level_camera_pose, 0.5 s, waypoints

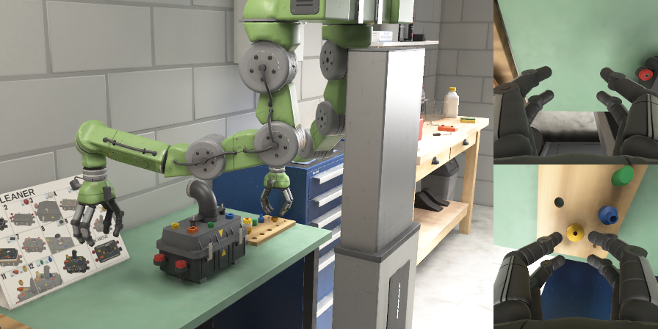R 114 646 2017, 0 100 -1, -94 0 33, 33, tips 18 -25 147, 18 24 147, -18 24 147, -18 -24 147. L -376 507 1370, 1 100 1, 57 -1 82, 63, tips 19 39 147, 18 -40 147, -18 -40 146, -18 39 147. Base. Camera 1480, 0 23 97, 100 -1 0
R528661754500600499406500533033t500500500i500500500m500500500r500500500 L406627592501600501557499582063t500500500i500500500m500500500r500500500 B500500500

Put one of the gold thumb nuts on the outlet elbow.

R528667754500600500406500533033 L406627593501600501557499582063
